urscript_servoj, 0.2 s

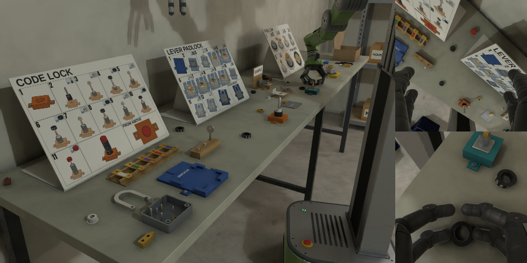R joints 77 -12 56 29 57 -141 -32, 141 -427 11, -10 59 -80, 99 17 0, 6, tips 18 -14 131, 18 8 131, -18 23 130, -18 -22 130. L joints 8 56 44 13 119 149 -141, 671 279 403, 0 0 -100, 31 -95 0, 126, tips 18 74 147, 18 -74 147, -18 -74 147, -18 74 147. Torso joints 832. Base. Camera 338 1395 455, 21 -90 -38, -97 -23 0
servoj([1.3498, -0.2093, 0.9747, 0.5014, 0.9927, -2.4663, -0.5575]) # right
rq_move(242) # right
set_thumb([0.018, -0.014, 0.131]) # right
set_index([0.018, 0.008, 0.131]) # right
set_middle([-0.018, 0.023, 0.130]) # right
set_ring([-0.018, -0.022, 0.130]) # right
servoj([0.1360, 0.9720, 0.7732, 0.2339, 2.0777, 2.5944, -2.4572]) # left
rq_move(0) # left
set_thumb([0.018, 0.074, 0.147]) # left
set_index([0.018, -0.074, 0.147]) # left
set_middle([-0.018, -0.074, 0.147]) # left
set_ring([-0.018, 0.074, 0.147]) # left
set_torso([0.832])
set_base([0.000, 0.000, 0.0000])

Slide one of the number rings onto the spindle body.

servoj([1.3500, -0.2008, 0.9656, 0.4962, 0.9910, -2.4643, -0.5591]) # right
rq_move(255) # right
set_thumb([0.018, -0.011, 0.131]) # right
set_index([0.018, 0.004, 0.131]) # right
set_middle([-0.018, 0.024, 0.130]) # right
set_ring([-0.018, -0.023, 0.130]) # right
servoj([0.1349, 0.9733, 0.7725, 0.2334, 2.0770, 2.5946, -2.4565]) # left
set_base([0.000, 0.000, 0.0001])
